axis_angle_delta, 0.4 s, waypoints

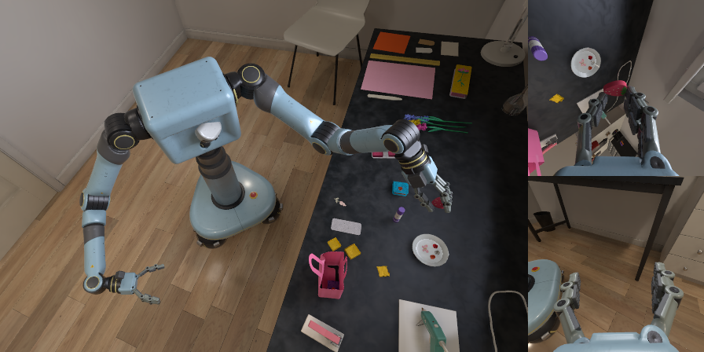R 475 -351 618, 33 90 -30, 94 -32 8, 104. L 747 508 956, 65 25 -71, 48 60 65, 30. Camera 938 13 1724, -54 12 -83, 40 91 -12

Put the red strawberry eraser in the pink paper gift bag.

right position: 0.0 0.0 0.0
left position: 1.6 -11.5 1.7; rotation: 0.29 0.35 -0.89 26.1; gripper: 3.0
